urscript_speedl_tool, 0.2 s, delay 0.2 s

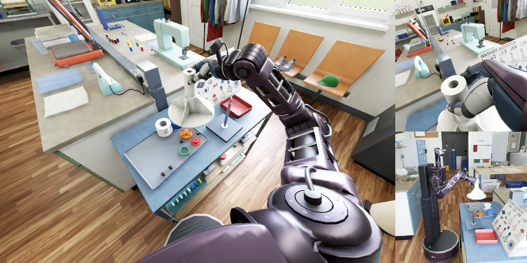R -24 242 429, -81 59 0, 1 1 100, 34, tips 12 16 104, 20 63 105, 5 63 105, -9 35 47, -18 35 43. Base. Head -22 51. Camera 1421, 0 78 62, 100 0 0

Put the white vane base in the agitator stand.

speedl(in_tool([-0.076, 0.136, -0.205, -0.33, -0.03, 0.28]), a=5)
rq_move(192)
set_thumb([0.000, 0.000, 0.000])
set_index([0.000, 0.000, 0.000])
set_middle([0.000, 0.000, 0.000])
set_ring([0.000, 0.000, 0.000])
set_little([0.000, 0.000, 0.000])
set_base([0.000, 0.000, 0.00])
set_head([0.00, 0.00])
